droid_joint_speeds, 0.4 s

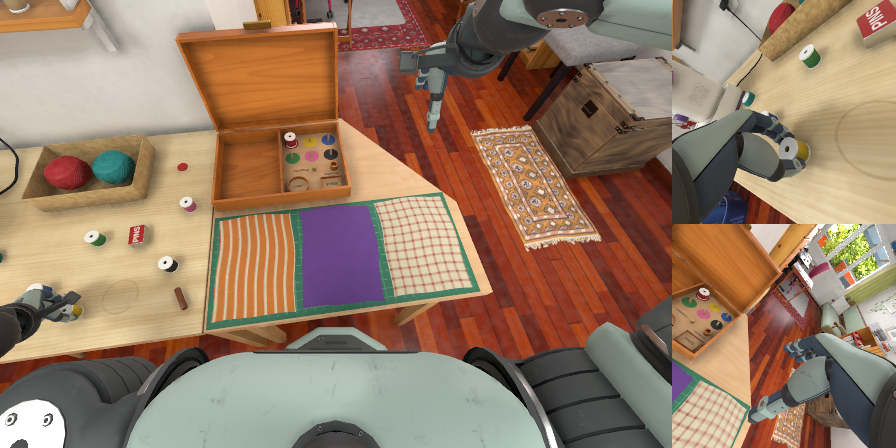R joints 151 30 58 111 65 -12 -12, 489 -144 1067, 0 0 -100, 100 0 0, 81, tips 13 -10 103, 18 89 104, 3 90 105, -11 90 102. L joints 95 131 72 125 50 35 -56, 221 564 775, 0 0 -100, -61 -80 0, 24, tips 13 -19 104, 20 -56 105, 5 -56 106, -8 -34 53. Torso joints 647. Base. Head 0 62. Camera 116 2 1361, 47 0 -88, 0 -100 0

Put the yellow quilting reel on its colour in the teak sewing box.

[0.00, 0.00, 0.00, 0.00, 0.00, 0.00, 0.00, 0.00, 0.000, 0.000, 0.000, 0.000, 0.000, 0.000, 0.000, 0.000, 0.000, 0.000, 0.000, 0.000, -0.02, 0.00, 0.08, 0.02, 0.07, -0.02, 0.05, 0.89, -0.002, -0.003, 0.000, 0.000, 0.000, 0.000, 0.000, 0.003, -0.001, 0.000, 0.000, -0.006, 0.000, 0.000, 0.000, 0.000, 0.00, 0.00]
